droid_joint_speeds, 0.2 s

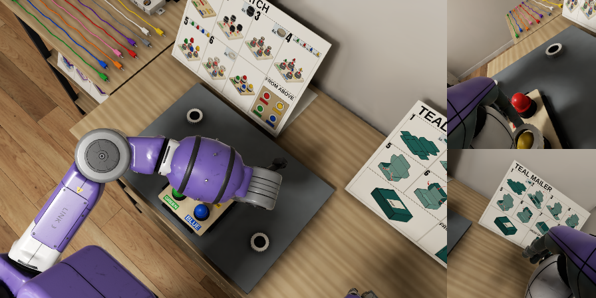R joints 144 52 -72 112 -97 98 -122, 500 -180 268, 0 0 -100, 100 0 0, 96, tips 15 -12 123, 21 106 124, 4 106 125, -13 107 122. L joints 146 20 -118 82 101 -109 157, 543 171 84, 0 0 -100, 26 -97 0, 25, tips 15 -18 124, 15 -71 125, 6 -44 63, -10 -43 56. Torso joints 327. Base. Camera 350 -79 987, 26 33 -91, 77 -63 0

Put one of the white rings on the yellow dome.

[-0.01, 0.00, -0.01, 0.01, -0.01, -0.01, 0.00, 0.00, 0.000, 0.000, 0.000, 0.000, 0.000, 0.000, 0.000, 0.000, 0.000, 0.000, 0.000, 0.000, -0.02, -0.02, -0.08, 0.01, 0.02, 0.09, 0.01, 0.90, 0.000, 0.000, 0.000, 0.000, 0.000, 0.000, 0.000, 0.000, 0.000, 0.000, 0.000, 0.000, 0.006, 0.000, 0.000, 0.00]
